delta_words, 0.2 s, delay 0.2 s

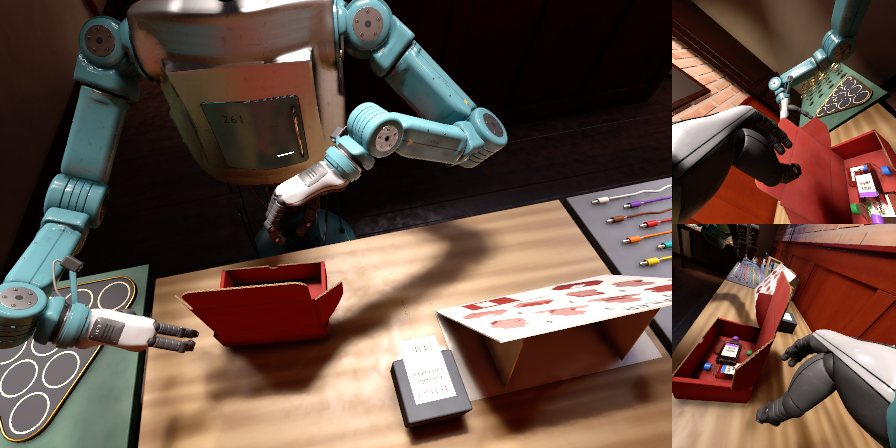R -335 619 212, 18 94 28, 94 -8 -34, 78, tips 15 0 125, 21 93 126, 4 93 125. L -110 513 345, -29 90 -31, 79 41 45, 26, tips 15 -26 124, 21 -67 125, 4 -67 126. Base. Camera 808, -5 82 57, 100 6 0

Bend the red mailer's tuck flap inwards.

R right 20 down 35 near 1 tipaway 8 cw 4 tipleft 2 close 1t500500500i500500500m500500500 L left 17 up 12 near 46 tipaway 7 ccw 23 tipleft 10 close 1t500499500i500500500m500502500 B500500500
